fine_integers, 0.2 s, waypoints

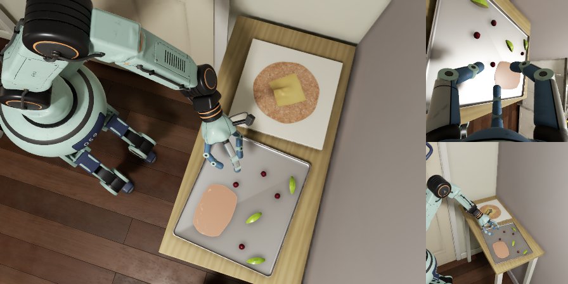R 498 155 85, 67 -34 -66, -10 -92 37, 53, tips 0 -34 146, 30 17 146, -30 17 146. Base. Camera 567 -29 1036, -15 20 -97, 82 58 0
49766,15506,8529,25571,617,10173,5332,0,-3442,14635,3014,1746,14626,-3011,1731,14634,0,0,0

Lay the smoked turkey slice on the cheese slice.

49797,11240,7673,25189,-1095,9667,5364,0,-3513,14641,3002,1746,14605,-3014,1754,14619,0,-1,0
